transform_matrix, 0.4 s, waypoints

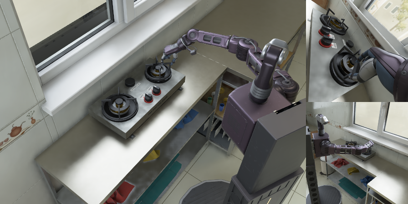R 630 33 136, 7 19 -98, 33 92 20, 22, tips 13 15 104, 13 62 105, 6 38 53, -9 36 47, -18 35 43. Base. Camera -467 675 1232, 60 -31 -74, -45 -89 0
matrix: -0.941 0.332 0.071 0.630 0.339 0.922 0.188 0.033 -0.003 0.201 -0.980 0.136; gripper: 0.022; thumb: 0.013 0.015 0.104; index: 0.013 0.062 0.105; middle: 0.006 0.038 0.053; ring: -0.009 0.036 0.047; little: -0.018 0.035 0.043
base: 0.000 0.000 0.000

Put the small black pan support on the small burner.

matrix: -0.940 0.332 0.073 0.629 0.340 0.920 0.194 0.032 -0.003 0.207 -0.978 0.128; gripper: 0.007; thumb: 0.017 0.053 0.089; index: 0.019 0.024 0.088; middle: 0.006 0.038 0.052; ring: -0.008 0.034 0.048; little: -0.018 0.034 0.043
